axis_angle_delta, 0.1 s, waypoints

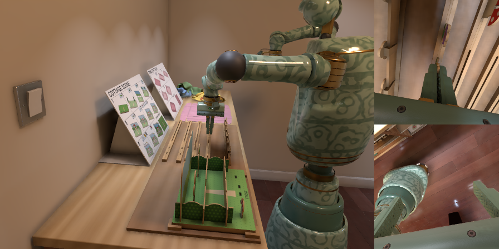R 284 -384 231, -1 0 -100, 0 -100 0, 110. L 461 166 65, 0 0 -100, 96 29 0, 3. Base. Camera 143 1210 461, 35 -88 -32, -92 -39 3

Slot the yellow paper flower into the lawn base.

right position: 0.0 0.1 0.1; rotation: -0.01 -1.00 -0.04 0.8
left position: 0.0 0.0 2.0; rotation: 0.05 -0.67 0.74 0.4; gripper: 0.0
base: 0.0 0.0 0.0
